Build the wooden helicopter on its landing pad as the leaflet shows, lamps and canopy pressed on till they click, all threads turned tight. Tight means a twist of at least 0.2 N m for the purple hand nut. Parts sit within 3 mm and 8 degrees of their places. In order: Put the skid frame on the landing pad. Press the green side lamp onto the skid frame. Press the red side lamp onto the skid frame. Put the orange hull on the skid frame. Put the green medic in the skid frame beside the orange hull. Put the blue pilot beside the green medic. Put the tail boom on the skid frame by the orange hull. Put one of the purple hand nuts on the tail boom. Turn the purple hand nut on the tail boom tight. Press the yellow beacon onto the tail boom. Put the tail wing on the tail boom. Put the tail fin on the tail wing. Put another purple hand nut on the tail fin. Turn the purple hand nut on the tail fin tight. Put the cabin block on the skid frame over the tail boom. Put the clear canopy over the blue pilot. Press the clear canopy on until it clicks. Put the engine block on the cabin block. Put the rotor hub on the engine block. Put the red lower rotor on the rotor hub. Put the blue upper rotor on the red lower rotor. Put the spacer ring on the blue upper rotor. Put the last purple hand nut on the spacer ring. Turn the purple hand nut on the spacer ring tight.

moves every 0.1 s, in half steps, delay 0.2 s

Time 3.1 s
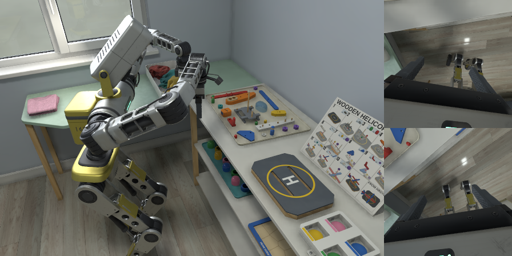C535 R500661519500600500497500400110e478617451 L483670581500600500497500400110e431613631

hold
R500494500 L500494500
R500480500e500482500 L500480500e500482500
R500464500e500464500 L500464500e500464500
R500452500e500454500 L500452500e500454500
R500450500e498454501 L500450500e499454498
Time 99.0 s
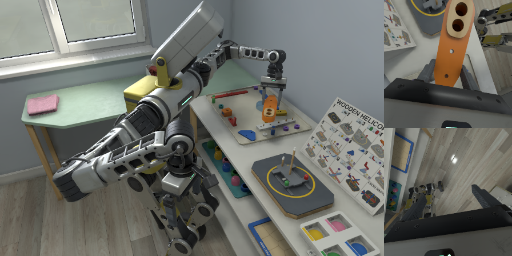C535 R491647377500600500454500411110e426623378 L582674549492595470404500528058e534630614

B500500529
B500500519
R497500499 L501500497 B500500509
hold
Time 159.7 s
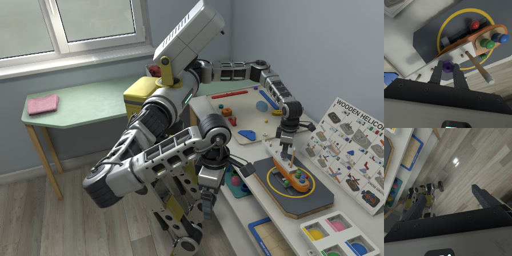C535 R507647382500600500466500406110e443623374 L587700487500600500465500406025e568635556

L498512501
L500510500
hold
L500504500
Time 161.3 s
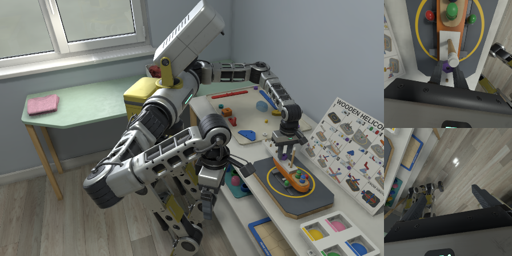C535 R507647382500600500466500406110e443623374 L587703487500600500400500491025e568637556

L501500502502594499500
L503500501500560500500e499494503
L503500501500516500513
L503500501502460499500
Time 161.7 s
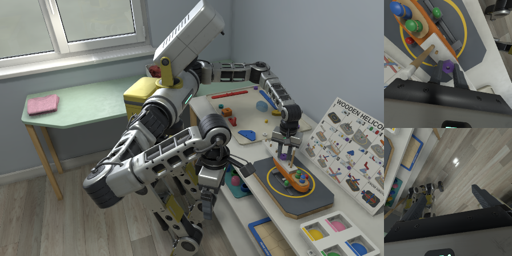C535 R507647382500600500466500406110e443623374 L587703487500600500417500556025e568637556

L500500500502416499500
L499500498500396500500
L500500500500392500500e501498497
L500500500500392500500
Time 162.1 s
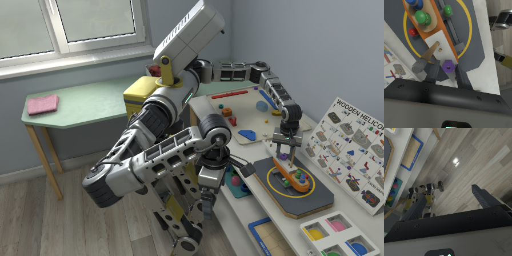C535 R507647382500600500466500406110e442623374 L587703488500600500403500524038e568637556

L500500500500392500500
L498500501500392500500
L500500500500392500500e500500500
L500500500500392500500
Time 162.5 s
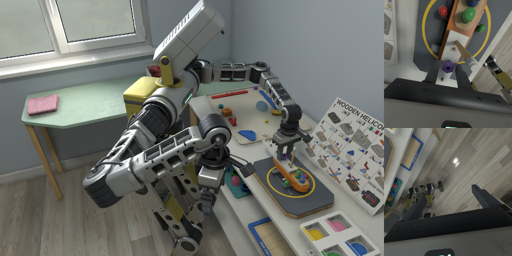C535 R507647382500600500466500406110e443623374 L587704488500600500415500448038e568637556

L500500500500400500500
L500500500500436500500
L500500500500482500483
L500500500500540500500e501492497
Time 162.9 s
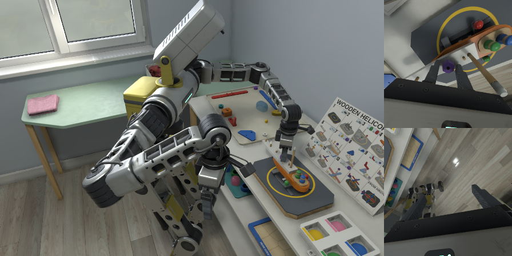C535 R507647382500600500466500406110e442623374 L587704488500600500472500404038e568638556

L500500500500584500500
L500500500500604500500
L500500500500608500500
L500500500500608500500e501496497
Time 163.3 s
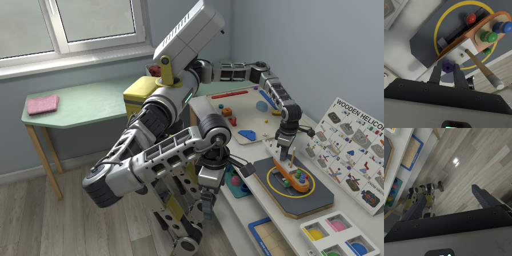C535 R507647382500600500466500406110e442623374 L587703488500600500440500420027e568637556

L500500500500608500490
L501502502500608500500
L501502502500608500500e501496497
L501502502500608500500
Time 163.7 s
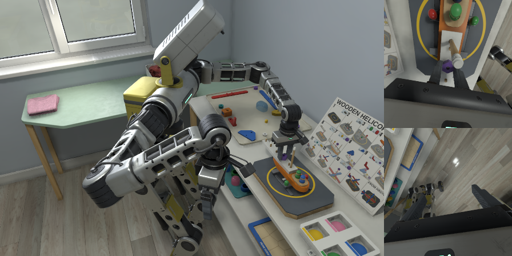C535 R507647382500600500466500406110e443623374 L587704487500600500401500486027e568637556

L503502501500602500500
L503500501500564500500
L503500501500516500511
L500500500500460500500
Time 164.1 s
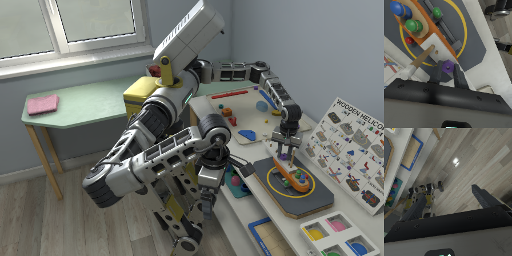C535 R507647382500600500466500406110e443623374 L587704488500600500417500556027e568637556

L500500500502416499500e499496503
L499502498502396499500
L499500498499394498500
L500500500500392500500e500502500
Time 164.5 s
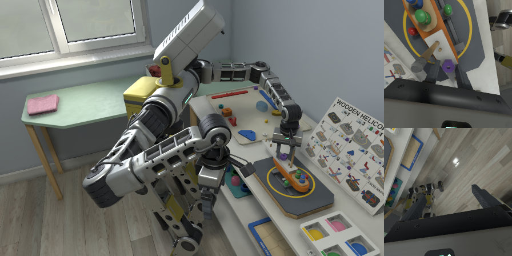C535 R507647382500600500466500406110e443623374 L587704488500600500403500523038e568637556

L501500502500392500500
L500500500500392500500
L500500500500392500500e500498500
L500500500500392500500
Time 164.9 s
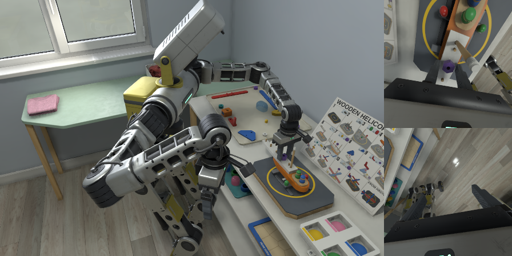C535 R507647382500600500466500406110e443623374 L587704488500600500415500448038e568637556

L499500498500400500500
L500500500500436500500
L500500500500482500483
L500500500500540500500
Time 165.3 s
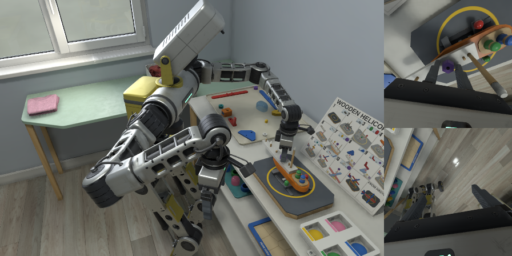C535 R507647382500600500466500406110e442623374 L587704488500600500472500404038e568637556

L500500500500584500500e501494497
L500500500500604500500
L500500500500608500500
L500500500500608500490
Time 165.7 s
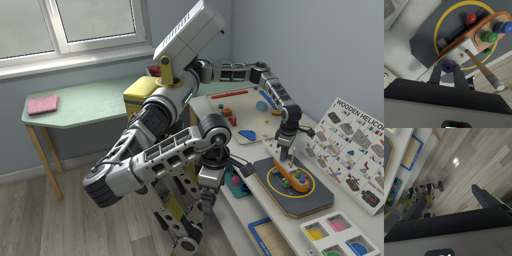C535 R507647382500600500466500406110e442623374 L587704487500600500440500420027e568637556

L501500502500608500500e501494497
L501500502500608500500
L501500502500608500500
L501500502500608500500
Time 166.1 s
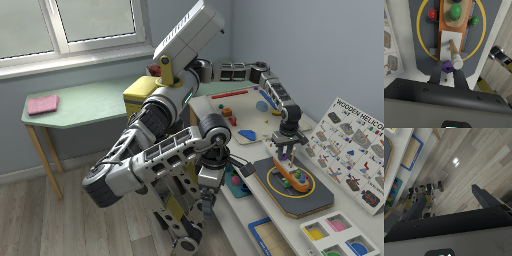C535 R507647382500600500466500406110e442623374 L587704487500600500401500486027e568637556

L501500502500600500500e501496497
L503500501500564500500
L502500499500518500513
L502500499500460500500
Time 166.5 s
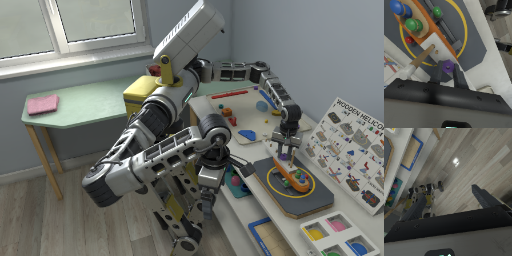C535 R507647382500600500466500406110e442622374 L587704488500600500417500556026e568637556

L500500500500416500500
L498500501500396500500e501498502
L498500501500392500500
L500500500502392499500
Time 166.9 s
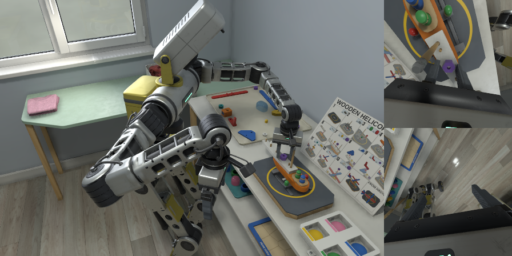C535 R507647382500600500466500406110e442622374 L587704488500600500403500523039e568637556

L499500498500392500500
L499500498500392500500e500500496
L500500500500392500500
L500500500500392500500
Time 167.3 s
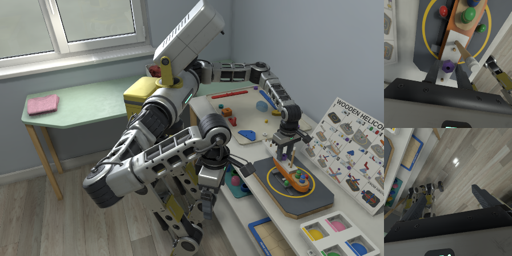C535 R507647382500600500466500406110e443623374 L587704488500600500415500447039e568637556

L500502500500400500500e500502500
L500500500500436500500
hold
hold
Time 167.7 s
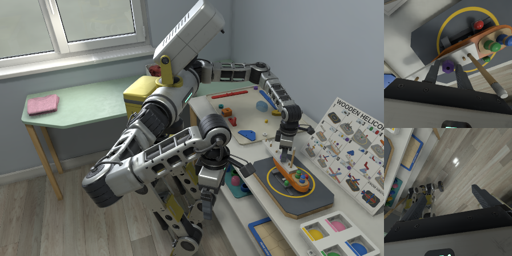C535 R507647382500600500466500406110e442623374 L587704488500600500472501404039e568637556

hold
L500500500500544500483
L500500500500588500500
L500500500500606500500e501496497
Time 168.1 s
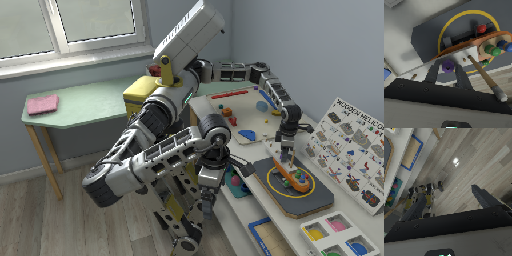C535 R507647382500600500466500406110e442623374 L587704488500600500473500404036e568637556

L500500500500608500500
L500500500500608500500
L500500500500608500490
L500500500500608500500e501494497
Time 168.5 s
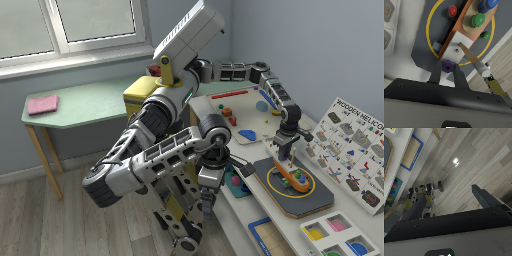C535 R507647382500600500466500406110e442623374 L587704488500600500414500450028e568637556

L500500500500608500500
L501500502500608500500
L503500501500600500500
L503500501500564500500
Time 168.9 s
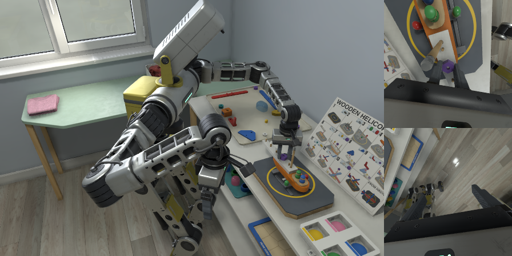C535 R507647382500600500466500406110e442623374 L587704488500600500403500526028e568636556

L502500499500518500511
L502500499500460500500e501494497
L500500500500416500500
L500500500500396500500
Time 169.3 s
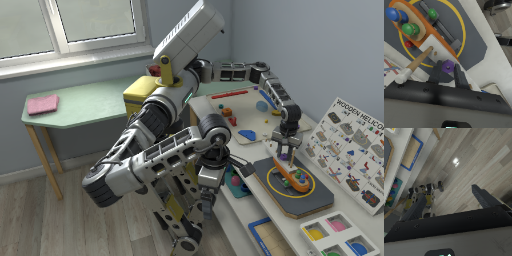C535 R507647382500600500466500406110e442623374 L587704488500600500417500556039e568637556

L500500500500392500500
L501500502500392500500e501498497
L500500500500392500500
L500500500500392500500
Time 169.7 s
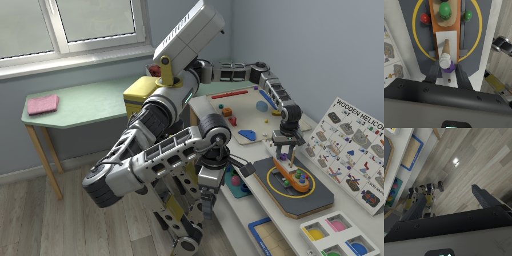C535 R507647382500600500466500406110e442623374 L587704488500600500401500484039e568637556

L498502501500392500500e500502500
L500500500500392500500
L500498500500400500500
L500500500500436500500
